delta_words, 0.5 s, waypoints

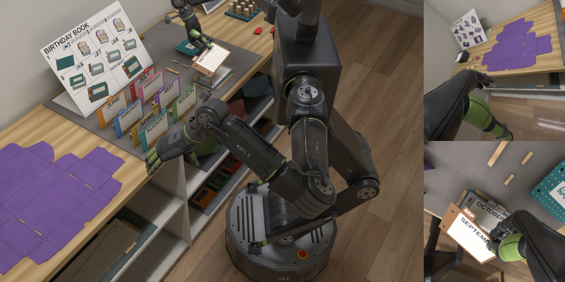R -31 1059 1536, 78 34 -53, -24 94 25, 0, tips 18 43 123, 22 55 126, 4 52 125, -12 50 121, -28 51 109. L -116 891 757, 0 100 0, 100 0 -1, 96, tips 15 12 123, 21 -106 124, 4 -106 125, -13 -107 122, -28 -104 102. Base. Camera 1990, -1 73 69, 100 2 0

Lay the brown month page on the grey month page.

R right 4 down 35 away 16 tipnear 5 cw 1 tipright 9t498528485i498480490m500493496r500498500l500500500 L right 0 tipaway 0 B500500500
